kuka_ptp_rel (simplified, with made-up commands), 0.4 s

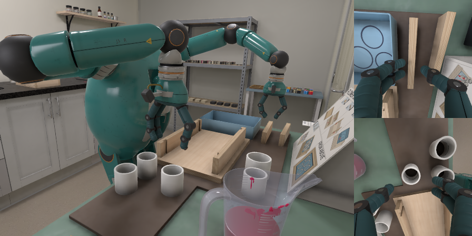R joints 53 85 -30 118 97 -100 -124, 374 -348 1010, -1 0 -100, -99 17 1, 71, tips 0 -45 145, 12 43 146, -12 43 146. L joints 115 54 -119 79 -58 65 33, 547 232 965, 0 1 -100, 100 -2 0, 28, tips 0 23 145, 12 -22 147, -12 -22 146. Torso joints 480. Base. Camera 631 -789 1214, -46 84 -28, 88 48 3

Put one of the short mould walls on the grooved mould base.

R: PTP_REL {A1 -0.03, A2 0.05, A3 0.03, A4 0.05, A5 0.03, A6 0.03, A7 0.01}
R: GRIP(71.4)
L: PTP_REL {A1 -3.96, A2 -1.68, A3 -0.43, A4 -0.38, A5 -1.81, A6 -4.00, A7 0.81}
L: GRIP(27.9)
